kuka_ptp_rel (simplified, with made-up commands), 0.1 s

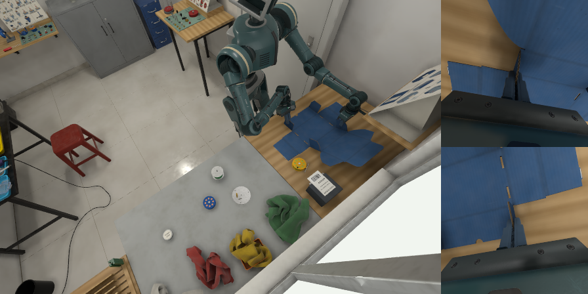R joints 45 25 -90 120 20 -100 107, 336 -67 54, 41 -11 -90, -28 -96 -1, 2. L joints 55 -10 -16 36 7 -91 1, 598 87 62, 0 0 -100, -27 -96 0, 2. Torso joints 470. Base. Camera 601 -867 1116, -40 33 -86, 77 63 -11

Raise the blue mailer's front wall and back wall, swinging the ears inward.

R: PTP_REL {A1 0.41, A2 0.86, A3 2.80, A4 -0.58, A5 5.00, A6 1.28, A7 -2.22}
R: GRIP(0.5)
L: GRIP(0.0)
